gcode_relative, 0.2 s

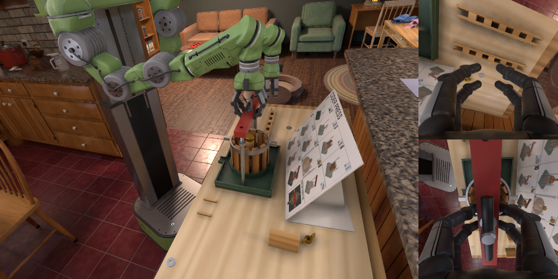R 574 63 272, 0 0 -100, 94 35 0, 29, tips 18 -22 145, 18 23 146, -18 23 145, -18 -22 146. L 482 381 189, 0 0 -100, -60 80 0, 25, tips 18 21 147, 18 -20 146, -18 -20 146, -18 21 147. Base. Camera 956 -526 668, -58 58 -58, 75 65 -11

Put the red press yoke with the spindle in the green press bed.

T1 G91 G1 X0.1 Y-0.2 Z-4.4 A0.0 B0.0 C0.0 S14.3
T2 G91 G1 X0.0 Y0.0 Z0.0 A0.0 B0.0 C0.0 S24.9
